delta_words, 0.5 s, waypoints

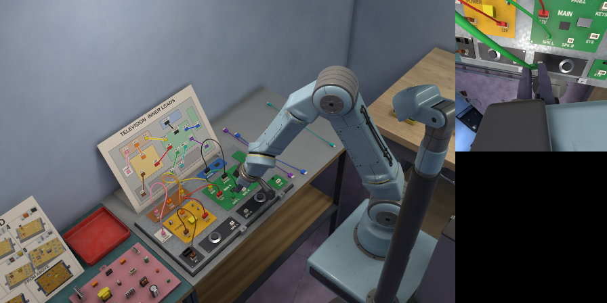R -49 1189 1001, -39 91 14, 43 4 90, 10. Base. Camera 1343, -5 71 70, 100 7 0

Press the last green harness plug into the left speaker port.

R left 13 down 44 near 49 tipaway 6 cw 14 tipleft 8 close 10
